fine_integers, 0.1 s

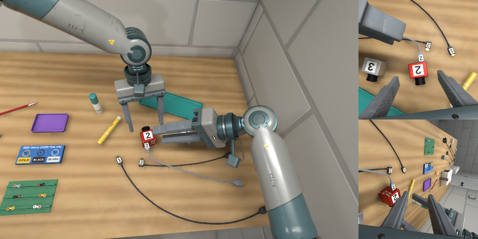R 573 193 162, -53 68 -50, -31 40 86, 43. L 586 280 97, -11 -23 -97, -89 46 0, 87. Camera 397 19 660, 43 30 -85, 70 -71 10
57282,19251,16183,7996,-23394,-13428,4304,58629,27952,9687,15179,-24879,2037,8702

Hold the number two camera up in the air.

57296,19249,16169,7989,-23391,-13425,4304,58580,27934,9361,15174,-24877,2035,8402
